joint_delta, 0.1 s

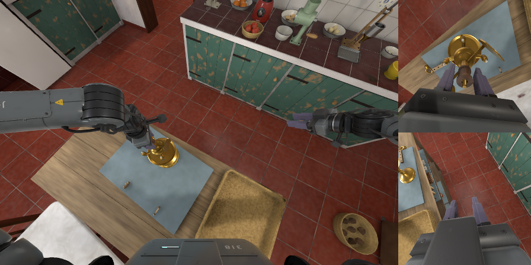R joints 49 93 -55 113 -47 15 70, 470 -404 343, 45 46 -77, 71 -70 0, 36. L joints 120 42 -122 128 -68 11 -82, 383 201 324, 0 0 -100, -96 -27 0, 44. Torso joints 594. Base. Head 0 69. Camera 216 0 851, 36 0 -93, 0 -100 0

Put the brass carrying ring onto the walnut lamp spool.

L516504510503489520501500 B500500500 E501500
